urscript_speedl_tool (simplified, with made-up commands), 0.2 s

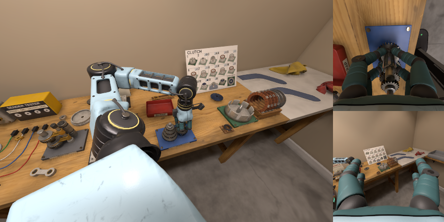R 417 47 -225, 20 7 98, 97 9 -20, 112, tips 19 -66 131, 19 66 131, -19 66 131, -19 -66 131. L 74 443 326, 1 100 -1, 25 -1 -97, 9, tips 19 13 130, 19 -12 130, -19 -10 129, -19 12 130. Base. Head 59 46. Camera 1395, 0 72 70, 100 0 0

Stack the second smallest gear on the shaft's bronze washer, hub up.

right: speedl(in_tool([0.000, 0.000, 0.000, 0.00, 0.00, 0.00]), a=5)
right: rq_move(0)
right: set_thumb([0.000, 0.000, 0.000])
right: set_index([0.000, 0.000, 0.000])
right: set_middle([0.000, 0.000, 0.000])
right: set_ring([0.000, 0.000, 0.000])
left: speedl(in_tool([0.000, 0.001, -0.027, 0.00, 0.00, 0.00]), a=5)
left: rq_move(192)
left: set_thumb([-0.001, 0.031, 0.006])
left: set_index([0.000, -0.048, 0.012])
left: set_middle([0.000, -0.044, 0.007])
left: set_ring([0.000, 0.044, 0.008])
set_base([0.000, 0.000, 0.00])
set_head([0.00, 0.00])
